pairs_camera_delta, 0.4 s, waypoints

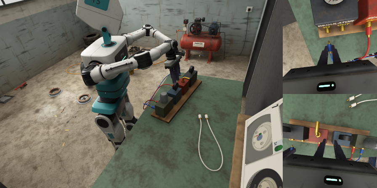R 246 -98 1260, 26 84 47, -60 53 -60, 34. L 312 -170 1501, 26 84 48, -60 53 -60, 16. Base. Camera 853, -11 -79 -60

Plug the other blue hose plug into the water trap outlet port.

R: position x=+6 y=+6 z=+1 rotation rx=+0.1 ry=+0.3 rz=-0.5 | L: position x=+6 y=+4 z=-2 rotation rx=+0.2 ry=+0.5 rz=+0.0 grip=-16 | base forward=+0 left=+0 turn_left=+0.0
